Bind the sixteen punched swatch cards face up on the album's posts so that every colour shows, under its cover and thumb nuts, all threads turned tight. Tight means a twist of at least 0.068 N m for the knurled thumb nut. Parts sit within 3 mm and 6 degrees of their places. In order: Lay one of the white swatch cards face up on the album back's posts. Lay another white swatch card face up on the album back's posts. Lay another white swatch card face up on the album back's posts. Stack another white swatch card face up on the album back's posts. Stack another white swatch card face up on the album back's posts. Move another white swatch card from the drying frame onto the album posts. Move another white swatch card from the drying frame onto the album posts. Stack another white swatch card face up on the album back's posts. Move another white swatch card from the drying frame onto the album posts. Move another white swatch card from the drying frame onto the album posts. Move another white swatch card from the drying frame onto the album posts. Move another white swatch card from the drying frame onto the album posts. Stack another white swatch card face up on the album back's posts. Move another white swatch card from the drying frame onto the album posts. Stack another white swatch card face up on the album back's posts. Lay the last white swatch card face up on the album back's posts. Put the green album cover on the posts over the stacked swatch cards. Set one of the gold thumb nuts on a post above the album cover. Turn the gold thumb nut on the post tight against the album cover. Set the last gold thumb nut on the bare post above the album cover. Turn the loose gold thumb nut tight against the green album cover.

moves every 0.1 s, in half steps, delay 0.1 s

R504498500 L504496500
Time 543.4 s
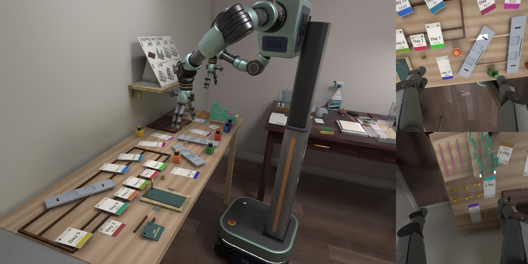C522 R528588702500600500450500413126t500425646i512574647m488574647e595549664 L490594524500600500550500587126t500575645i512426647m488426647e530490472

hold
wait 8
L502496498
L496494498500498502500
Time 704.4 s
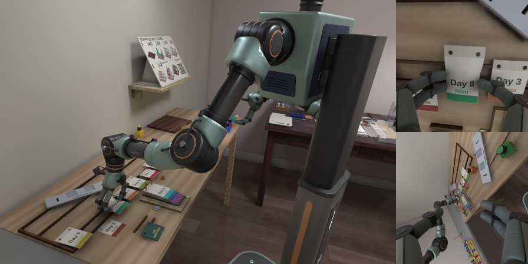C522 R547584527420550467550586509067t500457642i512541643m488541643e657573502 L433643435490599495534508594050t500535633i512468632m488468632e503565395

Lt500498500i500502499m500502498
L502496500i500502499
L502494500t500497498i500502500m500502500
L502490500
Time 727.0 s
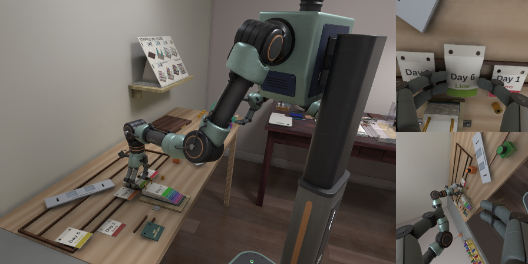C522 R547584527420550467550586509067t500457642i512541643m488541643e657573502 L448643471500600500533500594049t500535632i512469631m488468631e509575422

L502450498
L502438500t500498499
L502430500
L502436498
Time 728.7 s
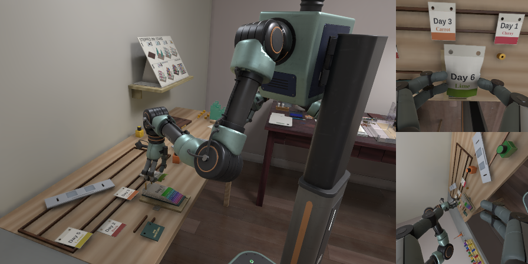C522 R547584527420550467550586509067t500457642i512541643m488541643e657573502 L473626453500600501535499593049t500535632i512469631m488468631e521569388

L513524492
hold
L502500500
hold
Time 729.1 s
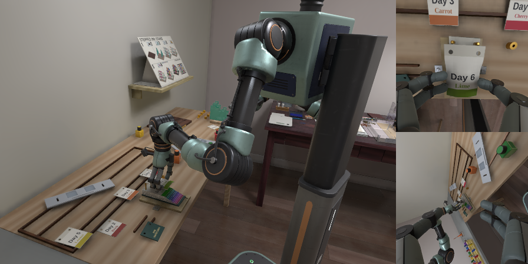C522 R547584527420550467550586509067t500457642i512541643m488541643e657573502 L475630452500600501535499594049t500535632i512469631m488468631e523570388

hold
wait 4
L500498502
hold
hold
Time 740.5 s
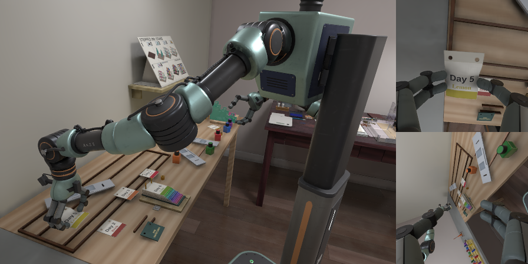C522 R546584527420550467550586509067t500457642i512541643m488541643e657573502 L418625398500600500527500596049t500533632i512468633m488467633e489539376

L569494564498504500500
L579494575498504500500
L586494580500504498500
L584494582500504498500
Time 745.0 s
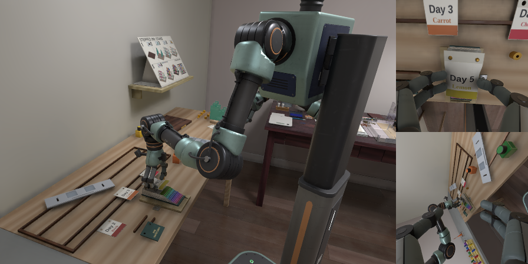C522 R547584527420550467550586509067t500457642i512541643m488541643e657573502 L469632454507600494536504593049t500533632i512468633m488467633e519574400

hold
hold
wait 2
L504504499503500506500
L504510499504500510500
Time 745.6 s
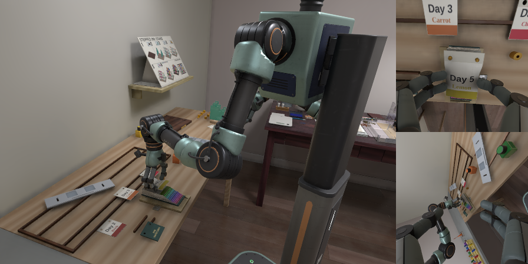C522 R547584527420550467550586509067t500457642i512541643m488541643e657573502 L469633454506600494536503593049t500533632i512468633m488467633e520574399

L504512497503500508500
L500512498
L500514498
L502512498i500501499
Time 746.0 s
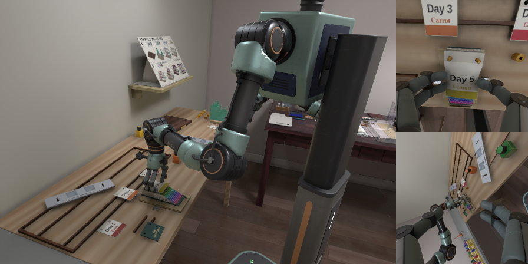C522 R547584527420550467550586509067t500457642i512541643m488541643e657573502 L469636454502600496536503593049t500533632i512468633m488467633e522574398

L502504498t500499500
L504494497502500502500t500501501i500499501m500499501
L504490499t500502503i500498504m500497503
L502486500504502501500t500504506i500497506m500496506
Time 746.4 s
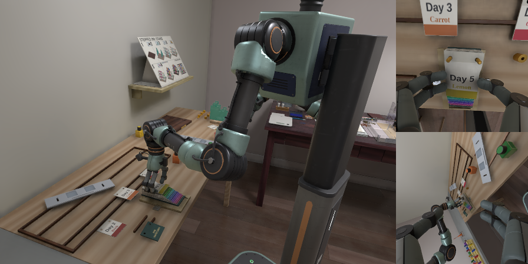C522 R547584527420550467550586509067t500457642i512541643m488541643e657573502 L469636454502600497536503593051t500535633i512466634m488466634e522574397

L500484500507502503500t500506508i500493510m500493510
L502486500t500505507i500495507m500495507
L502492500502500502500t500503504i500496504m500497504
L502496500
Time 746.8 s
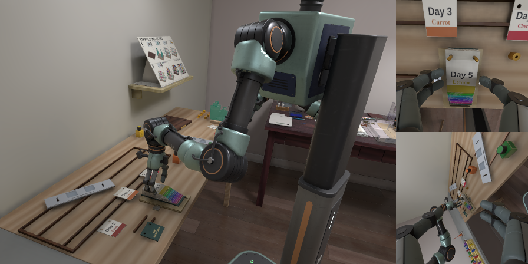C522 R547584527420550467550586509067t500457642i512541643m488541643e657573502 L469633454500600500536500593064t500541642i512460643m488459643e521573395

Lt500501500
hold
Lt500501500
hold
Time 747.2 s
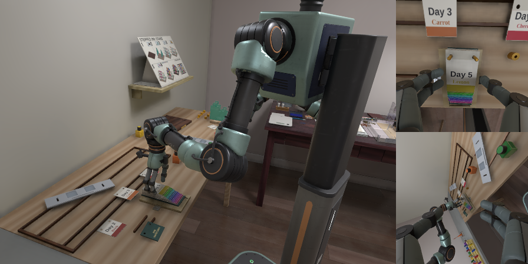C522 R547584527420550467550586509067t500457642i512541643m488541643e657573502 L469633454500600500536500593066t500542642i512459643m488459643e521573394

L502496500t500498497i500504494m500504494
L502484500t500495495i500502497m500503497
L502472500t500492499i500505500m500505500
L500464500t500500499i500501497m500501497
L502466500t500498498i500501499m500501499
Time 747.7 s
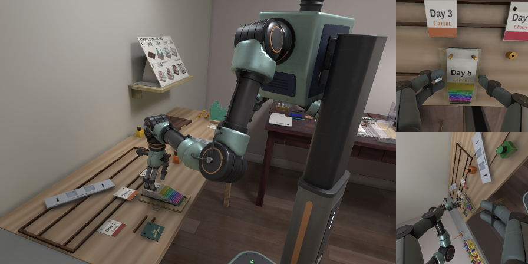C522 R547584527420550467550586509067t500457642i512541643m488541643e657573502 L469630454500600500536500593056t500536639i512463640m488463640e520571393

L502476500t500493499i500507498m500507498
Lt500502499i500500498m500499498
Lt500501500i500500499m500500499
Lt500495498i500504498m500504498
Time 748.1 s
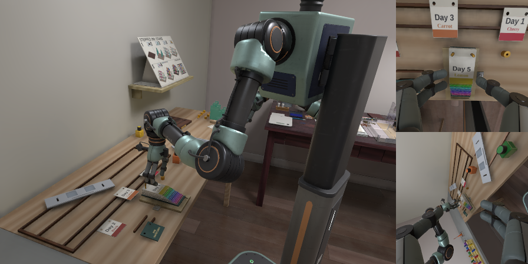C522 R547584527420550467550586509067t500457642i512541643m488541643e657573502 L469626454500600500536500593051t500535638i512466637m488466637e518571392

L500498500t500501499i500499500m500499500
Lt500503499i500497500m500497500 B503495495
Li500496500m500496500 B509488487
B515478476
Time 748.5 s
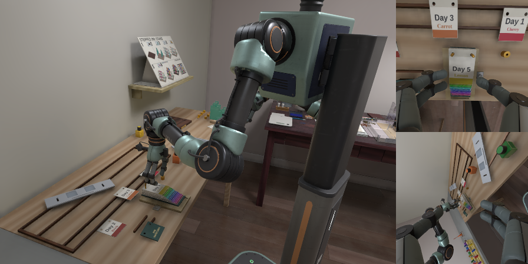C522 R547583528420550468550586509067t500457642i512541643m488541643e658573503 L469626456500600500537500593053t500536636i512465637m488465637e518571395

B521468466
B526459457
B530453452
B534447445
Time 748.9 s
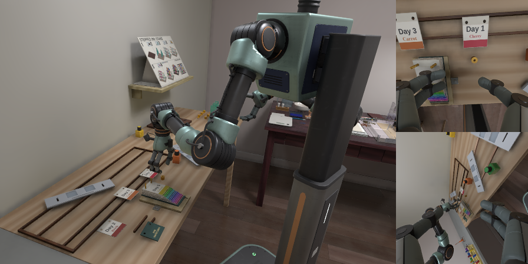C522 R558584549417550476551586504067t500457642i512541643m488541643e667572514 L473626485500600500546500589056t500537636i512464637m488464637e515571423

B536443440
B536443438
B537440436
B536441438
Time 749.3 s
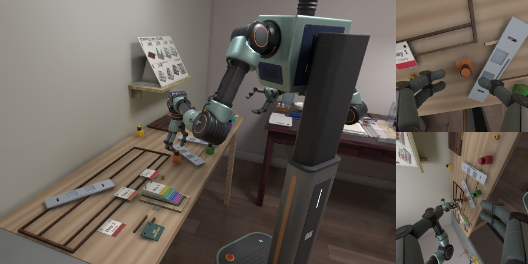C522 R581584581414550491551586495067t500457642i512541643m488541643e682573527 L486626533500600500561500579056t500537636i512464637m488464637e517571465

B535443440
B533448445
B530453450
B526459457
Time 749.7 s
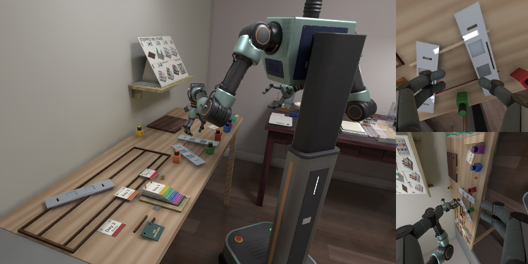C522 R609584608413550505549586486067t500457642i512541643m488541643e699572537 L508626577500600499573501568056t500537636i512464637m488464637e525571502

B521467465
B516476474
L499498496502500499500 B509486484
hold
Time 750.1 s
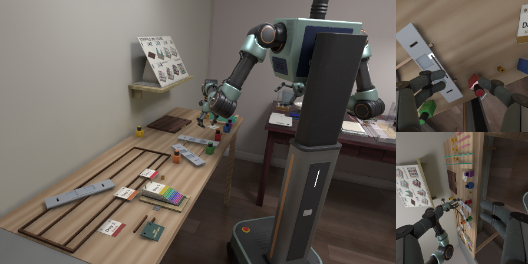C522 R627584621414550514547586482067t500457642i512541643m488541643e708572541 L523626599500600499580501561056t500537636i512464637m488464637e532571520

L495500494
hold
hold
hold
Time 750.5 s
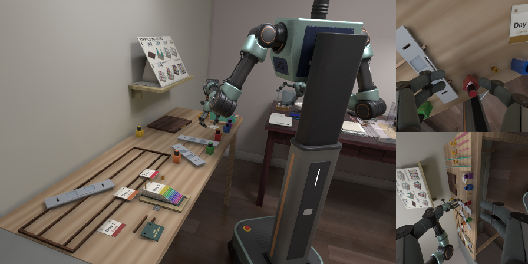C522 R627583620415550514547586482067t500457642i512541643m488541643e708573541 L523626599500600500580500560056t500537636i512464637m488464637e532570520

hold
hold
hold
hold
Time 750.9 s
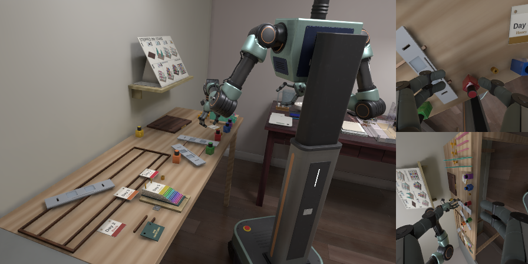C522 R627584621414550514547586482067t500457642i512541643m488541643e708573541 L523626600500600500580500560056t500537636i512464637m488464637e532570521

L508496525500496500500
L519492555500492500500
L528492582501490502500
L531492595501490502500
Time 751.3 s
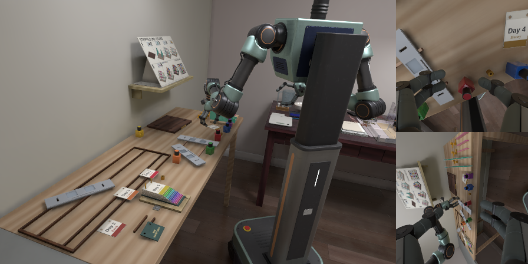C522 R627584620415550514547586482067t500457642i512541643m488541643e708573541 L525625607501600500578500563056t500537636i512464637m488464637e540576531

L534492600500490500500
L532494599500490500500
L531504597501490502500
L527518590501490502500
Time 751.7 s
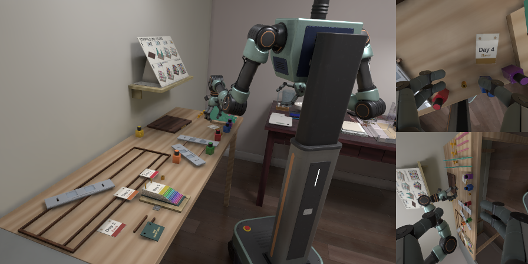C522 R627584621415550514547586482067t500457642i512541643m488541643e708573541 L532624628501600500573500569056t500537636i512464637m488464637e552578554

L522544568501490502500
L515564542501490502500
L507564518
L503548503
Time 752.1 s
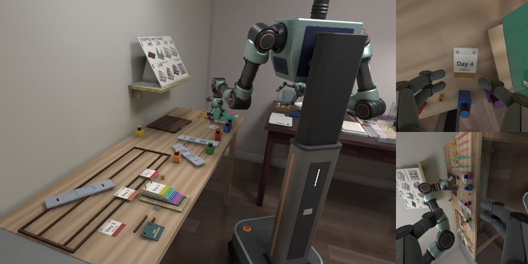C522 R627584621414550514547586482067t500457642i512541643m488541643e708572541 L536635641500600500568500573056t500537636i512464637m488464637e557576564

L499526496
hold
hold
hold
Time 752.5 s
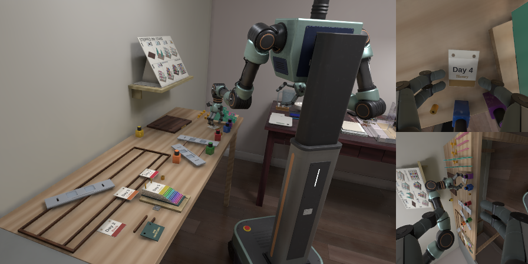C522 R627584621414550514547586482067t500457642i512541643m488541643e708572541 L536640641500600500568500573056t500537636i512464637m488464637e557576564

hold
L499498498
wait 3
L502510499
L503522500499500498500
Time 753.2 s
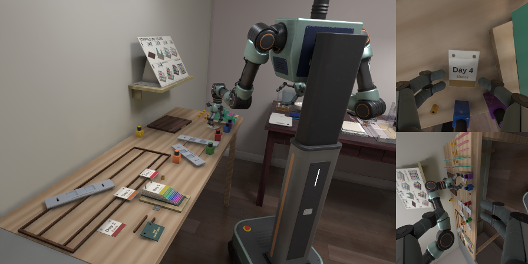C522 R627584621414550514547586482067t500457642i512541643m488541643e708573541 L536640641500600500568500573056t500537636i512464637m488464637e557576564

L503526500
L500520500
L500516497
L502510499
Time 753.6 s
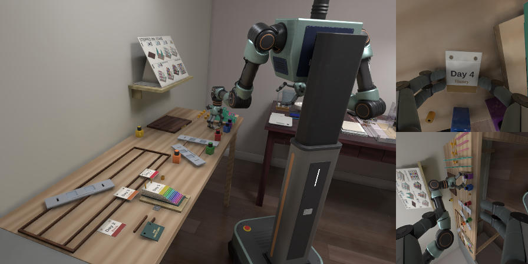C522 R627584621414550514547586482067t500457642i512541643m488541643e708572541 L536645641501600500568500573056t500537635i512464637m488464637e557576565

L500510497t500501500
Lt500499498i500504495m500504495
Lt500496494i500505494m500505494
Lt500496495i500505495m500505495
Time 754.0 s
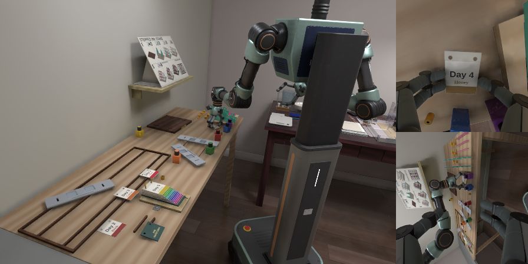C522 R627584621414550514547586482067t500457642i512541643m488541643e708573541 L536646641501600500568499573051t500535632i512467632m488467632e557575566

hold
Lt500499502i500501500m500501500
Lt500500504
hold
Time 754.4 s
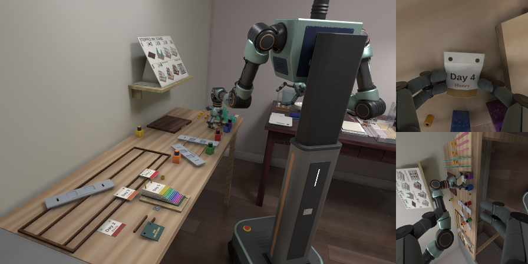C522 R627584621414550514547586482067t500457642i512541643m488541643e708573541 L536646641500600500568500573049t500534631i512468631m488468631e557576565

Lt500499501i500502499m500503499
L500500497
L500498497
L500492497
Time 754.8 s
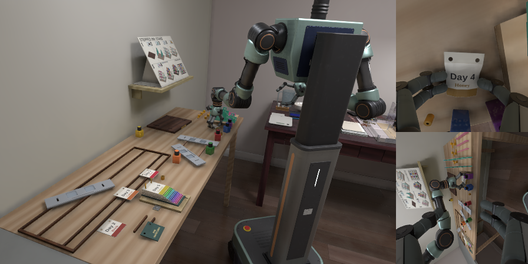C522 R627584621414550514547586482067t500457642i512541643m488541643e708573541 L536646641501600500568500573049t500534632i512468630m488469631e557576565

L500480497
L500466500t500498499i500502500
L500446500
L499428498
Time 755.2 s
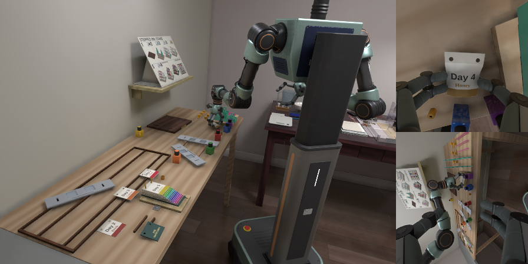C522 R627584621414550514547586482067t500457642i512541643m488541643e708573541 L536639641500600500568500573048t500534632i512469631m488469631e557576565

L500420497
L500426497
L502452499
hold
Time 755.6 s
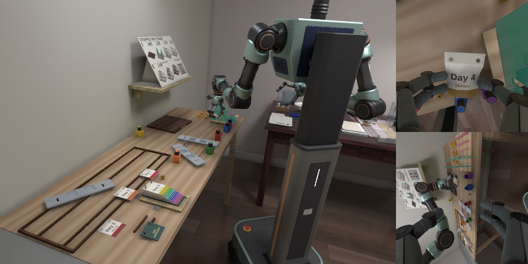C522 R627584621414550514547586482067t500457642i512541643m488541643e708572541 L536625641500600500568500573048t500534632i512469631m488469631e556576565

hold
hold
hold
B498503506
B495507515
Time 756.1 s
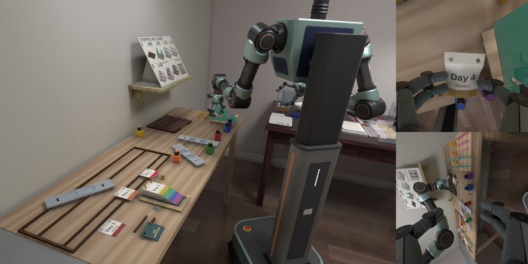C522 R627584621414550514547586482067t500457642i512541643m488541643e708572541 L536625641500600500568500573048t500534632i512469631m488469631e556576564

B491513527
L495498494 B488518538
B484523548
B480527557
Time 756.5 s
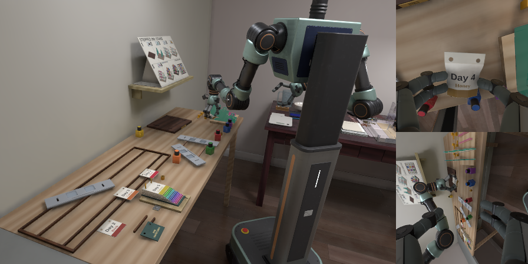C522 R616584615413550507548586486067t500457642i512541643m488541643e701572543 L523625627500600500561500579048t500534632i512469631m488469631e548576550

B477531565
B475533572
B474535577
B472537580
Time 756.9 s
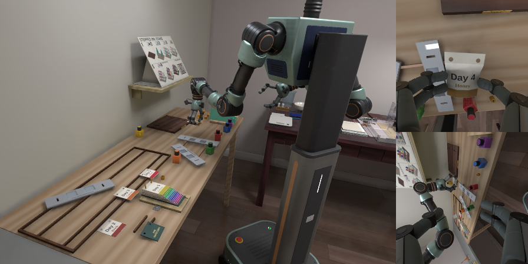C522 R591584598414550490550586495067t500457642i512541643m488541643e689572543 L498625592500600500545500589048t500534632i512469631m488469631e537576520

B471538582
B471538582
B471537583
B473536579
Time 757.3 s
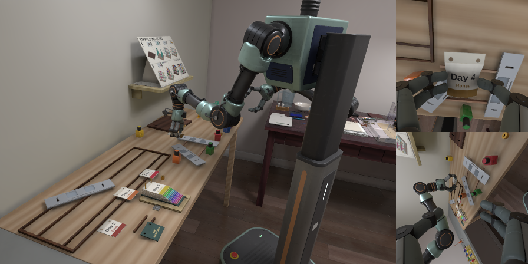C522 R565584570419550470550586507067t500457642i512541643m488541643e674572541 L476625543501600500522500597048t500534632i512469631m488469631e532576482

B474534574
B477531567
B479528561
B483524552
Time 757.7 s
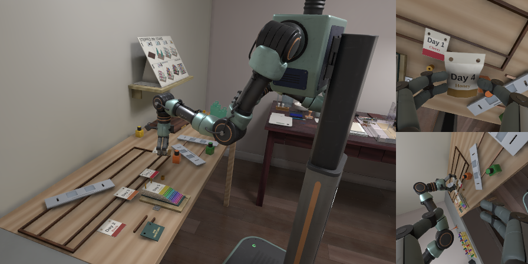C522 R549584542427550454548586518067t500457642i512541643m488541643e662573536 L468625496501600500502500600048t500534632i512469631m488469631e535576450

B486520542
B490515531
B493509520
B497504509
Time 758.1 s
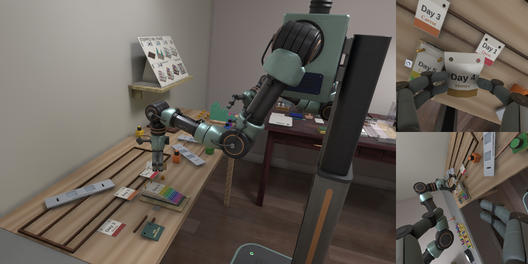C522 R543584525433550446545586523067t500457642i512541643m488541643e656573533 L468625471501600501490500600048t500534632i512469631m488469631e538576435

hold
hold
hold
hold
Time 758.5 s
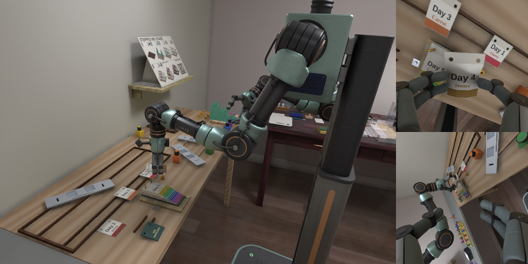C522 R543584525433550445545586523067t500457642i512541643m488541643e656573533 L468625470500600500489500599048t500534632i512469631m488469631e539576435

hold
hold
hold
hold
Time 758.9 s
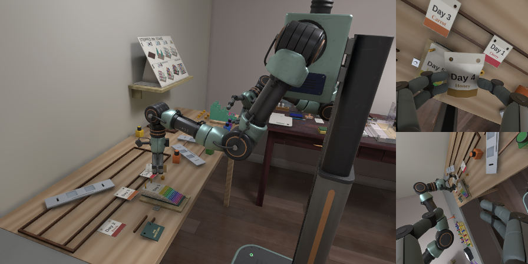C522 R543584524433550445545586523067t500457642i512541643m488541643e656572533 L468625470500600500489500599048t500534632i512469631m488469631e539576435

L506496483500516500500
L512494461500530500500
L518496442502538500500
L521498434502538498500
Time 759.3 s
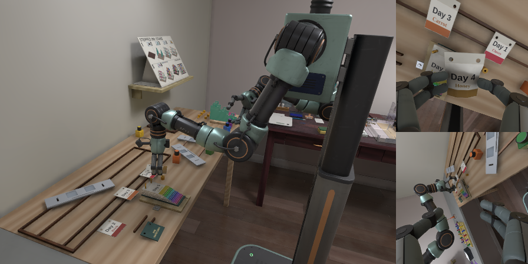C522 R543584525433550445545586523067t500457642i512541643m488541643e656572533 L469625465500600500503500600048t500534632i512469631m488469631e540577428

L521508438500540498500
L515520450500538500500
L510526469502528500500
L504524486502516500500
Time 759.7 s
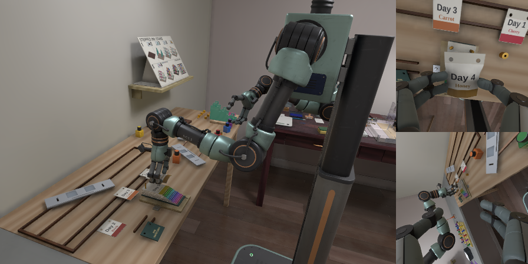C522 R543584524433550445545586523067t500457642i512541643m488541643e656573533 L473628453501600501530499595048t500534632i512469631m488469631e543577417

L503516494500508500500
hold
hold
hold
